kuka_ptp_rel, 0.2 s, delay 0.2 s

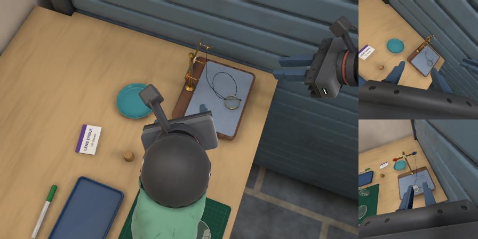R joints 20 34 -30 119 -148 62 12, 759 -134 198, 67 42 -61, 54 -84 0, 24. L joints 23 25 -25 120 -147 82 24, 752 112 241, 57 -38 -73, -35 -92 20, 67. Torso joints 828. Camera 537 235 803, 35 -19 -92, -49 -87 -1

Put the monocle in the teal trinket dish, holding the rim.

R: PTP_REL {A1 -0.02, A2 0.06, A3 0.04, A4 0.05, A5 0.05, A6 -0.01, A7 -0.01}
L: PTP_REL {A1 0.66, A2 -1.04, A3 -3.72, A4 -3.57, A5 0.03, A6 -4.38, A7 -5.36}
L: GRIP(60.9)
